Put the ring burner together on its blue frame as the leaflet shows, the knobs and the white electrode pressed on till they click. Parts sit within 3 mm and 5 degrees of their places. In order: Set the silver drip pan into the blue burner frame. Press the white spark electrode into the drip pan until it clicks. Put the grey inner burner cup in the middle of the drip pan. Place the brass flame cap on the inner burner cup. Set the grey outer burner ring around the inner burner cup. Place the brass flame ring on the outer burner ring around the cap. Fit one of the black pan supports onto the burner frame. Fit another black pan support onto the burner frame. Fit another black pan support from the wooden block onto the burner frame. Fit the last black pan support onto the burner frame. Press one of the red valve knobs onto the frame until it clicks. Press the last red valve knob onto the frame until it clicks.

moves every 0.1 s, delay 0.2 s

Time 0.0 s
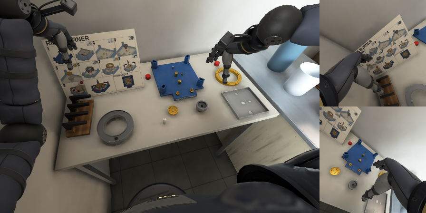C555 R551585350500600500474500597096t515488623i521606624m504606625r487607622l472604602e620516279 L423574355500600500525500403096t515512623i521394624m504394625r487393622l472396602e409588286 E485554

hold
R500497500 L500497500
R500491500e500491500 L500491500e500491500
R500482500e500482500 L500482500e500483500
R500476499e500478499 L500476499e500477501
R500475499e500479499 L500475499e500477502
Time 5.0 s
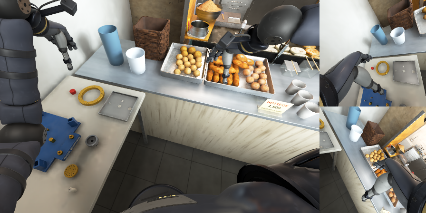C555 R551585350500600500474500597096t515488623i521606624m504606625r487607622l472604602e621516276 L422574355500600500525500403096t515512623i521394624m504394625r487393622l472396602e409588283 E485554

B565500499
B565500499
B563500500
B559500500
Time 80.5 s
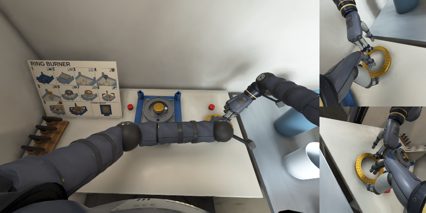C555 R590655341500600500411500454038t515521624i524573625m506573626r490541566l479539559e611575285 L567655319500600500447500415037t515479624i524427625m506427625r490460566l478461559e472607295 E506554

hold
R500500500
R500504500t500504499i500498499m500497499 L500503500t500496500i500501500m500502499
R500510500t501517496i499492498m500491497r500500498l500500499 L500509500t502481496i499509498m500510497r500500498l500499498e500496504
R500515500t500506499i500497500m500497499r499500500l500500501 L500515500t501494499i500503500m500504499r500501500l501500500e500495505
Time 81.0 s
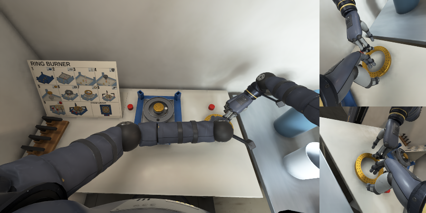C555 R590655341500600500411500454038t515521624i524573625m506573626r490541566l479539559e611575285 L567655319500600500447500415037t515479624i524427625m506427625r490460566l478461559e472607295 E506554

R500519500t501517496i499491499m500492498r500500498l500500498 L500519501t502480494i499511498m500511497r500500498l501500498
R500518500t499492502i501503501m500503501r500500501l500500501 L500518500t499509502i501497501m500496502r500500501l500500501
R500513500m500503501 L500513500l500500501
R500508500t499487503m500505502 L498511501500500500500t499515504
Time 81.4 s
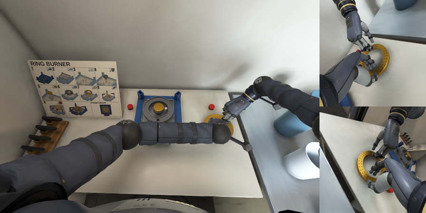C555 R590661341500600500411500454021t516532622i523567625m506567624r490541565l479539559e608579286 L567661319500600500447500415019t516467622i523433624m506434624r490460565l479461559e472606295 E506554

Lt500517504
Rt500498500
R500499500 Lt500503500
Lt500501500
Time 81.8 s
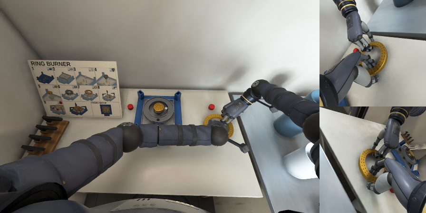C555 R591665341500600500411500454032t515523624i524570625m506570625r490541566l479539560e606581288 L567665319500600500447500415031t515476624i524430625m506430625r490460566l479461559e472607294 E506554

Rt500505500i500496500m500495500 Lt500494500i500504500m500505500
R500500500 L500500500
Ri500496500m500495500 Li500504500m500505500
Rt500504500i500496500m500495500 Lt500495500i500504500m500505500
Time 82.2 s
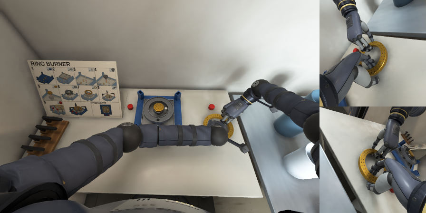C555 R591665341500600500411500454031t515523624i524570625m506570625r490541566l479539560e606581288 L567665320500600500447500415033t515478624i524431625m506430625r490460566l479461560e472607294 E506554

Ri500496500m500495500 Lt500495500i500504500m500505500
Rt500503500i500496500m500494500 Lt500495500i500504500m500501500
Rt500503500i500495500m500499499 Lt500495500i499500500
Rt500504500i500501500m500500499 Lt500495500
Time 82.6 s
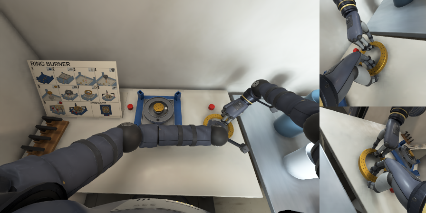C555 R590665341500600500411500454020t515529624i524564625m506563626r490541566l479539560e606581287 L567664319500600500447500415021t515472625i524436625m506436626r490460566l479461560e472607294 E506554

Rt501503499i499498499m500496498 Lt501494498i499503499m500505498
Rt502514496i498493498m499490497r500500498l500500498 Lt502484495i499510498m500511496r500500498l500500498
Rt503522492i498487496m499486495r500500497l501500497 Lt503475489i498515495m499516493r500500497l501500497
Rt503523491i498487496m499485494 Lt503473489i498515495m499516493
R501496500501500501500t503526489i498487495m499485493r500500497l501501497 L500496500t503473489i498515495r500500497l501499497
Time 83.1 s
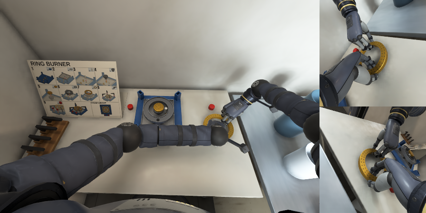C555 R590665341500600500411500454015t515532624i523562625m506562625r490541565l479539559e606581287 L567665319500600500447500415016t515468624i524437625m507437625r490460565l479461559e472607294 E506554

R501488500r500500497 L500488499501500501500r500500497
R499481500502501501500t502525490l500500498 L498481500502501502500l500500498
R496477500502502502500r500500497l500500498 L495477501502503502500m499516493r500500497l500500498
R488474500502506502500 L484475504502506501500e482491517
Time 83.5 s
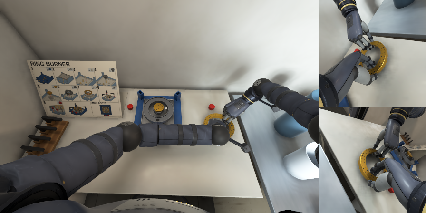C555 R590662341499600501411500454014t515533624i523562625m506561625r490541561l479540555e607580286 L567661319499600501447501415015t515467624i524438625m507437625r490460561l479460555e472607294 E506554

R478473501502512501500r500501497l500501498 L470475509502511501500r500499497l500499498
R468476500501516501500e518486485 L457477514501516501500
R461479500501520501500e516487486 L450480517500520501500
R457482499501522500500r499501498l500501498 L446483520499522501500r500499498l500499498
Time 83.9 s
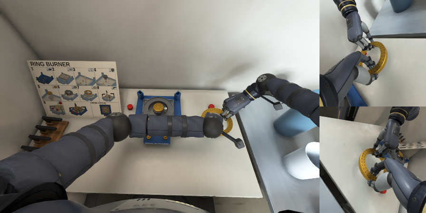C555 R583652341497600504406499465014t515533624i523562625m506561626r491541558l479540553e615575281 L557651323498600505436502423015t515467624i524438625m507437626r490460558l479460553e463603301 E506554

R456485499500523500500 L445486521499522500500
R454486499500523501500 L446488522500522500500e439472511
R453489499501523501500 L446490523500522500500t502474489r499498499
R453491499501522500500e498490506 L448492523499522500500
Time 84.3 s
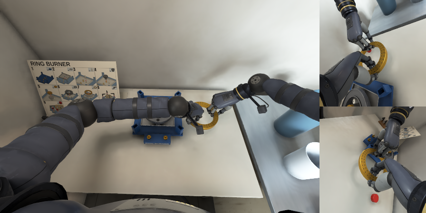C555 R565645341499600505400499497014t515533624i523562625m506561626r490542556l478541551e620570276 L534644332499600505415502448015t516467624i524438626m507437626r490458556l478459551e436596310 E506554

R454492500501521500500e494488512 L451494522499521501500
R457494500500520500500e490487517 L455495522500519501500
R461496500500519500500e487489519 L460497521500517500500
R463497500501517500500 L464498519500516500500
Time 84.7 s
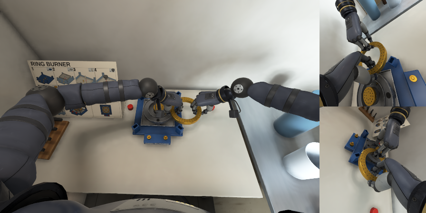C555 R544642340501600505404499529014t514533624i523562625m506561626r490542556l478541551e620567279 L512641342500600505402502478015t516467624i524437626m507437626r490457556l478459551e415583312 E506554

R464498500501515500500 L466498518500515500500
R465498500500515500500 L468499518499515501500
R465499500500516500500 L469501517499515501500
R466501502501515500500 L470502516500514500500
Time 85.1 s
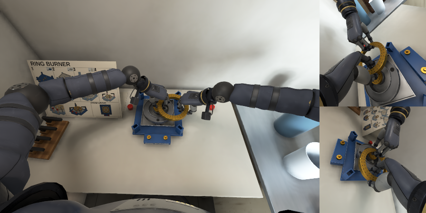C555 R528640341502600505414499551014t514533624i523561625m506561626r490542556l478541551e613564287 L497640350502600505400502503015t516467624i524437626m507437626r490457556l478459551e406578310 E506554

R467503502501514500500 L472503516500513500500
R472504501500512500500 L477505513500511501500
R481506501500509500500 L484508509500508501500
R489506500501505500500 L491506505500505501500t500474489
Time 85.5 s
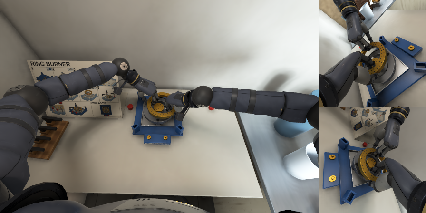C555 R513641341502600505427499568014t514533624i523561625m506561626r490542556l478541551e604572293 L485641357504600504403503523015t516467624i524437626m507437626r490457556l478459551e405579309 E506554

L496503502
L499500500
hold
Rt502524490r500501500
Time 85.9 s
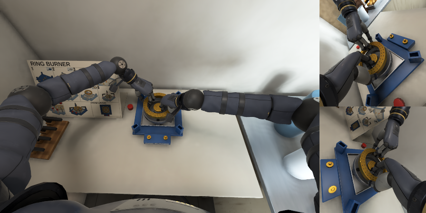C555 R508643341502600505431498573014t514533624i523561625m506561626r490542556l478541551e598577295 L482643358503600504404502529015t516467624i524437626m507437626r490457556l478459551e407580309 E506554

hold
R501500500
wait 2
R501506499 L500506499501500500500
R501512499 L500511499
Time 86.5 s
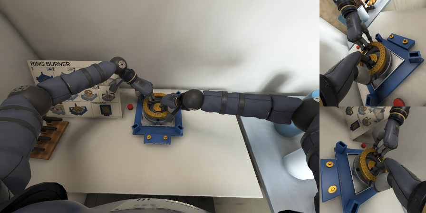C555 R508643341502600505431498573014t514533624i523561625m506561626r490543556l478541551e598577295 L482643358503600504404502529015t516467624i524437626m507437626r490457556l478459551e407580309 E506554

R501513499501501499500 L500512500501500500500
R501510500 L500509500
R501508499 L500508499
R501506499e499500501 L500506500
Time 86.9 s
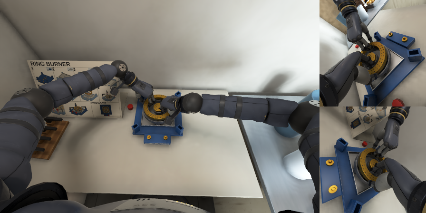C555 R509648341503600506432498573014t514533624i523561625m506561626r490543556l478541551e598579294 L482647358504600505404502530015t515467624i524437626m507437626r490457556l478459551e407582309 E506554

L500503500
R501503500
hold
hold
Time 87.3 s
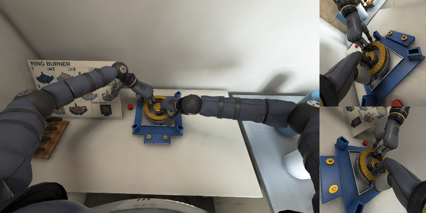C555 R509649342503600506432497573014t514533624i523561625m506561626r490543556l478541551e597580295 L482649359504600505404502529015t515467624i524438626m507438625r490457556l478459551e408583309 E506554

hold
Lt500487496i499508498m499508497
L499503500t500499500i500500501m500501500
Rt502525490i499489496 Lt500501500i500498500m500498500
Lt500502500i500497500m500497500
Lt500503499i500496499m500496500
L500502500t500506499i500494499m500494500r500501502l500501501
Lt500505500m500493501r501504503l501502505
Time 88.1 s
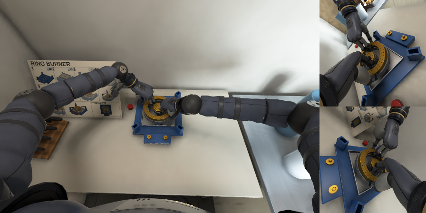C555 R509649342503600506432497573013t514533623i523561625m506561626r490543556l478541551e597580295 L482649359504600505404502529019t516470624i524435626m507436625r490457556l478459551e408583309 E506554

Li500498500r500501505l500501504
Lm499497501r500501504l501502504
Lm499499500r500499505l500501505
Li500501500r500501505
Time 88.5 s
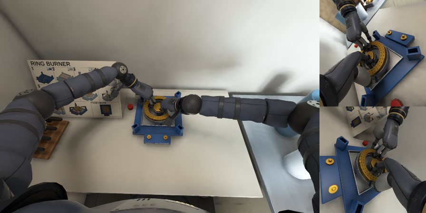C555 R509649342503600506432497573014t513533623i523561625m506561626r490543556l478541551e597580295 L481649359503600505404502529030t515475624i524430625m507431625r490460559l478460554e408583309 E506554

Ll500499503
L501497500r500500502l501500501
L501492500r500500501
L500488500m501500500r500500501e497491502
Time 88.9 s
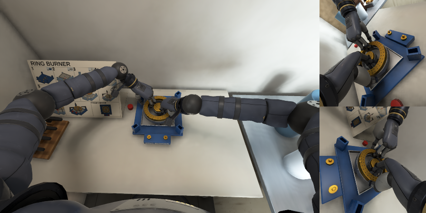C555 R509649342503600506432497573014t513533623i523561625m506561626r490543556l478541551e597580295 L482649359503600505404502529030t515475624i524431625m506431625r490460565l478461559e408583309 E506554

L500488501
L500491501m500501500
L500496500
hold
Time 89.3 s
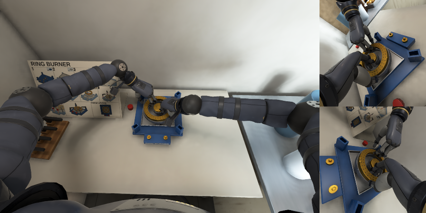C555 R509649342503600506432497573014t513533623i523561625m506561626r490543556l478541551e597580295 L482645359503600505404502529030t515475624i524431625m507430625r490460566l479461559e407581309 E506554

hold
Le500505498
Le502514495
Le505521492
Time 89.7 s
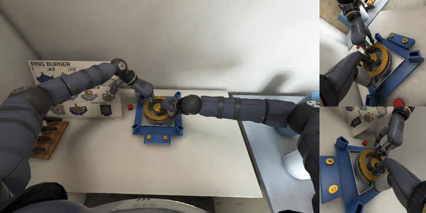C555 R509649342503600506432497573014t513533623i523561625m506561626r490543556l478541551e597580295 L482644359503600505404502529029t515475624i524431625m506431625r490460566l479461559e407581309 E506554

Le507523491
Le508523491
Le510523491
L501500500e512522491
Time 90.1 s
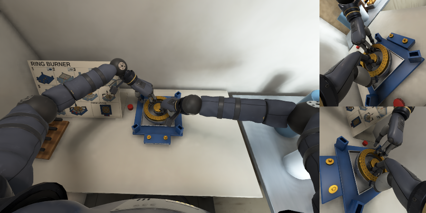C555 R509649342503600506432497573014t513533623i523561625m506561626r490543556l478541551e597580295 L482644359504600505404502529029t515475624i524431625m506431625r490460566l479461559e409589306 E506554

Le514522491
Le516521491
Le517520492
L501500500e519519492
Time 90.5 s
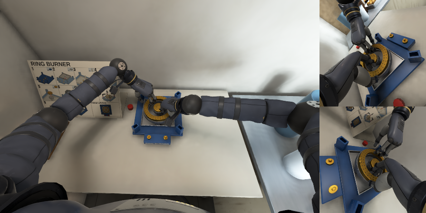C555 R509649342503600506432497573014t513533623i523561625m506561626r490543556l478541551e597580295 L482644359504600505404502529029t515475624i524431625m506431625r490460566l479461559e414598302 E506554

Le521518492
Le523516492
Ri499489497m500484492 Le519512494
hold
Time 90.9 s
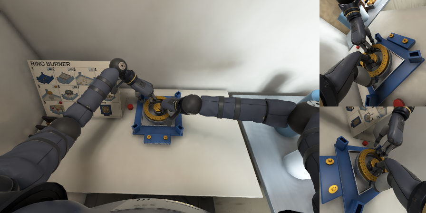C555 R509649342503600506432497573014t513533623i523561625m506561626r490543556l478541551e597580295 L482644359504600505404502529029t515475624i524431625m506431625r490460566l479461559e422607298 E506554

hold
hold
Rt501517494i499493497m498489495 L491498498500497500500t500496500i500505500m500505500
Rt500504499i500499500m499497499 L480495494500492500500
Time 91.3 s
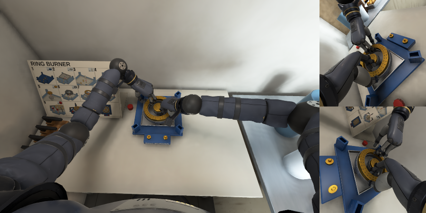C555 R509649342503600506432497573014t514533624i524561625m508561626r490543556l478541551e597580295 L482644359503600505404502529029t515475624i524431625m506431625r490460566l479461559e427610297 E506554

Rt500499500i500501500m500501500 L466495490501486500500t500496500
Rt500498500i500503500m501502500 L455495487501481500500t501487497i499506498m500505498r500500499l500499499
Rt500498499i500504500m501504499 L448496485500478501500t499499500i500501500m500501500r499500500l500499500
R500502499t500496500i500507501m500507500r500500501l500500501 L445496485499477501500t500491498i499505499m500505499r500500499l500500499e465507461
